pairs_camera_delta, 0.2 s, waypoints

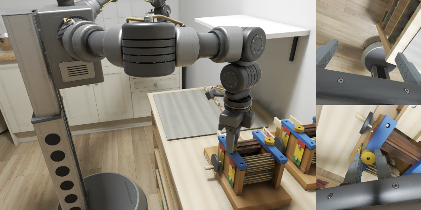R 210 113 671, 4 89 46, 60 -39 70, 24. L 35 -351 1443, 5 89 46, 32 42 -85, 110. Base. Camera 575, -5 -89 -46

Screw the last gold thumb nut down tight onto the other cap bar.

R: position x=+1 y=+1 z=+1 rotation rx=+0.1 ry=+1.8 rz=+0.9 grip=-24 | L: position x=+1 y=+0 z=+0 | base forward=+0 left=+0 turn_left=+0.0
